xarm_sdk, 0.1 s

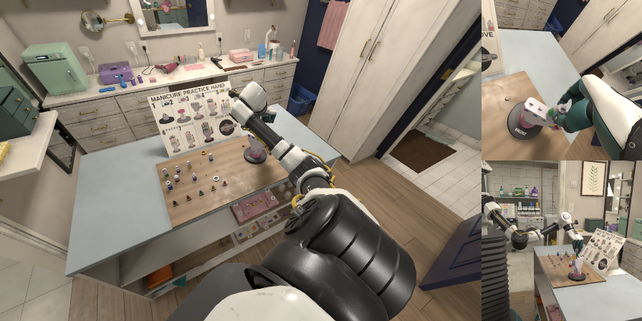R 424 -615 198, 0 -2 -100, 13 -99 1, 6, tips 16 32 124, 16 60 126, 7 45 62, -10 43 56, -22 42 50. Base. Head -48 46. Camera 56 -66 677, 45 -51 -73, -74 -67 1
arm.set_servo_cartesian([423.7, -614.7, 198.4, 179.1, 0.3, 7.6])
arm.set_gripper_position(50)
arm.move_thumb(16.3, 31.7, 124.1)
arm.move_index(15.5, 59.6, 125.8)
arm.move_middle(6.7, 45.0, 62.4)
arm.move_ring(-10.2, 42.9, 55.5)
arm.move_little(-22.1, 42.5, 50.2)
base.move(0.0, 0.0, 0.0)
head.move(-47.9, 45.8)

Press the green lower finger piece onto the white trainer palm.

arm.set_servo_cartesian([424.7, -614.5, 191.2, 178.6, -0.1, 8.3])
arm.set_gripper_position(0)
arm.move_thumb(17.5, 45.2, 119.5)
arm.move_index(18.5, 44.6, 119.8)
arm.move_middle(6.6, 44.8, 63.2)
arm.move_ring(-10.2, 43.0, 55.6)
arm.move_little(-21.5, 42.0, 50.6)
base.move(0.1, 0.1, 0.0)
head.move(-47.7, 45.8)
